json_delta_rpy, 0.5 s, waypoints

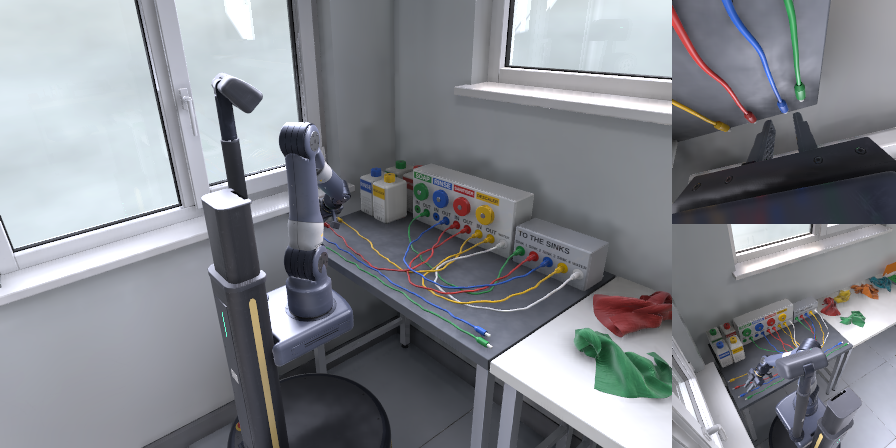R 292 282 60, 0 67 -74, -100 0 0, 28. Base. Camera -583 -1110 812, 51 75 -42, 81 -59 -6

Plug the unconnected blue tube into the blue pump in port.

{"arm": {"position": {"x": 1.3, "y": 37.9, "z": -40.9}, "rotation": {"roll": 0.0, "pitch": 0.0, "yaw": -0.5}}, "base": {"forward": 0.2, "left": 0.0, "turn_left": 0.0}}
